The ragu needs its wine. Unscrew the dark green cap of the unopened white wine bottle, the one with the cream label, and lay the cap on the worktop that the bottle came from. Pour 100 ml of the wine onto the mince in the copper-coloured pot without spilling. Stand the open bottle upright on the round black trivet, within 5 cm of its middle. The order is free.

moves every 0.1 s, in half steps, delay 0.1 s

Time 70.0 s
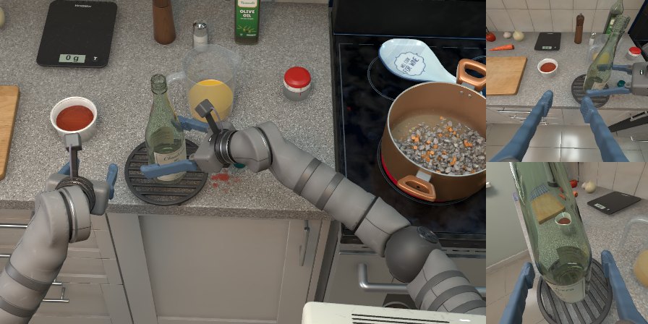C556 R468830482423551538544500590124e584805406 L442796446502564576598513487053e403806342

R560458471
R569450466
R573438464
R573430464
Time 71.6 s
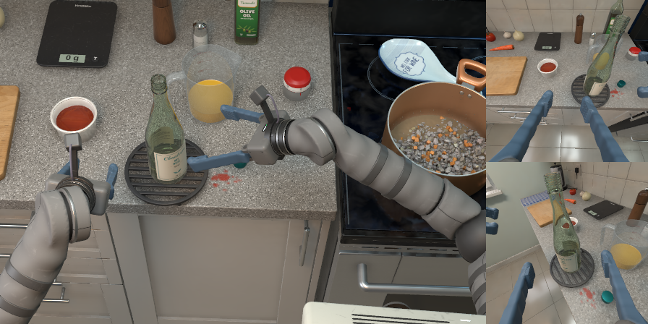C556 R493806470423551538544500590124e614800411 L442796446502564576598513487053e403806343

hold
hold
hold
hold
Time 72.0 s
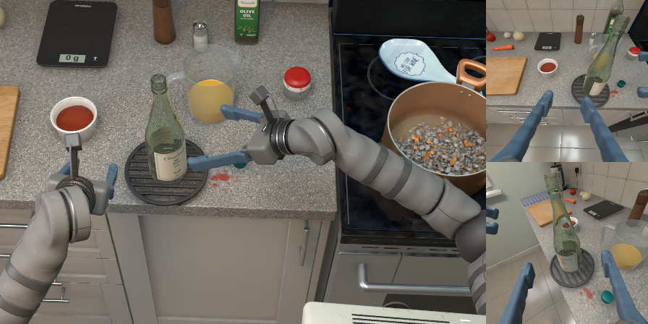C556 R493806470423551538544500590124e614800411 L442796446502564576598513487053e403806343

hold
hold
hold
hold
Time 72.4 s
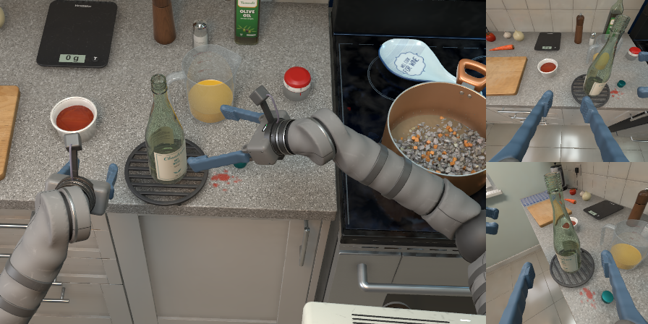C556 R493806470423551538544500590124e614800411 L442796446502564576598513487053e403806343

hold
hold
hold
hold
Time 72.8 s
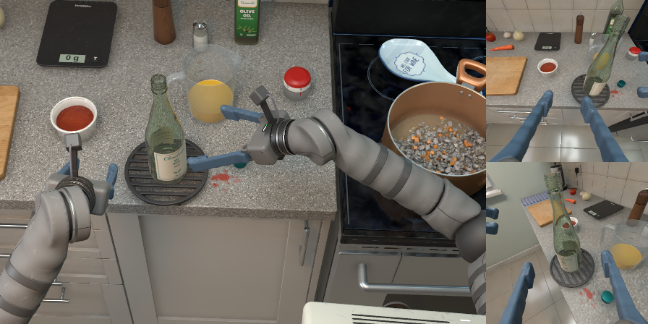C556 R493806470423551538544500590124e614800411 L442796446502564576598513487053e403806343

hold
hold
hold
hold
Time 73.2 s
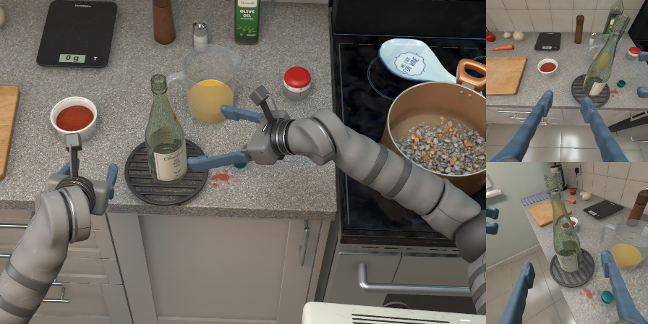C556 R493806470423551538544500590124e614800411 L442796446502564576598513487053e403806343

hold
hold
hold
hold
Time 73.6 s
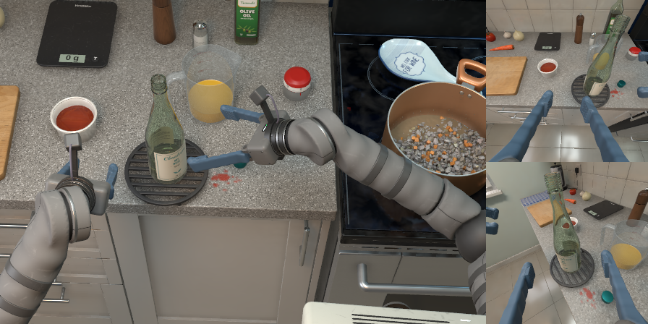C556 R493806470423551538544500590124e614800411 L442796446502564576598513487053e403806343

hold
hold
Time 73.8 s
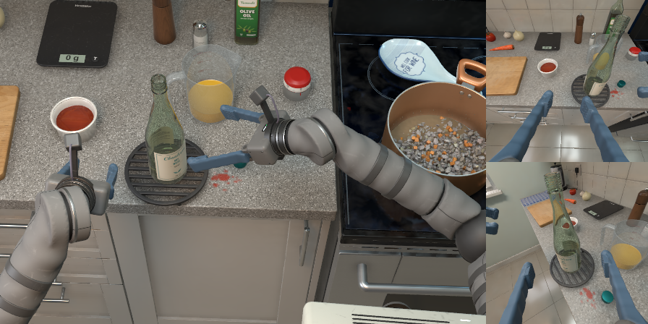C556 R493806470423551538544500590124e614800411 L442796446502564576598513487053e403806343

hold
hold
hold
hold
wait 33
done
